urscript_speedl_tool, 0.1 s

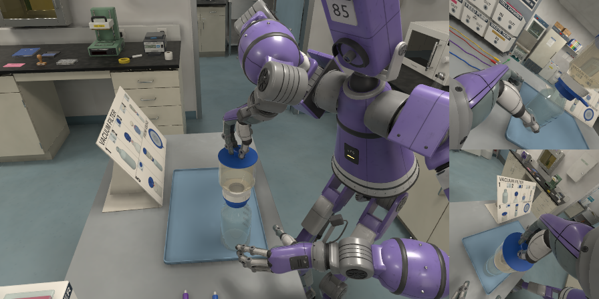R 30 392 580, 1 100 1, -57 0 82, 12, tips 15 33 124, 24 59 125, 7 62 125, -10 43 56. L 85 604 501, -54 34 77, 82 0 57, 96, tips 15 12 123, 21 -106 124, 4 -106 125, -13 -107 121. Base. Camera 712, 0 56 83, 100 0 0

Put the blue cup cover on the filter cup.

speedl(in_tool([-0.001, 0.000, -0.024, 0.00, 0.00, 0.00]), a=5) # right
rq_move(255) # right
set_thumb([0.000, 0.017, -0.008]) # right
set_index([0.000, 0.000, 0.000]) # right
set_middle([-0.008, -0.013, -0.010]) # right
set_ring([0.000, 0.000, 0.000]) # right
speedl(in_tool([0.000, 0.000, 0.000, 0.00, 0.00, 0.00]), a=5) # left
rq_move(0) # left
set_thumb([0.000, 0.000, 0.000]) # left
set_index([0.000, 0.000, 0.000]) # left
set_middle([0.000, 0.000, 0.000]) # left
set_ring([0.000, 0.000, 0.000]) # left
set_base([0.000, 0.000, 0.00])
